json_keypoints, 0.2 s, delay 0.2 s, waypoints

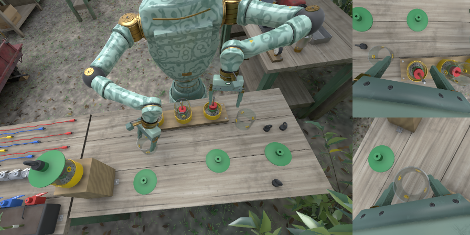R 575 -239 897, 30 -36 -88, -77 -64 1, 82. L 477 134 989, 33 -9 -94, -25 -97 1, 104. Base. Camera 870 -33 1581, -51 -7 -86, 8 99 -12
{"right": {"points": [539.8, -195.0, 1003.0, 614.7, -205.8, 896.7, 536.1, -271.5, 897.4]}, "left": {"points": [436.6, 144.6, 1101.6, 461.5, 73.6, 989.5, 492.0, 193.6, 988.6]}, "base": [0.0, 0.0, 0.000]}

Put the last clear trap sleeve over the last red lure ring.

{"right": {"points": [519.6, -193.2, 1082.8, 594.2, -205.3, 977.0, 516.7, -268.9, 977.1]}, "left": {"points": [462.5, 236.7, 1084.0, 467.8, 166.4, 968.8, 519.8, 278.7, 969.2]}, "base": [-0.1, 0.1, 0.000]}
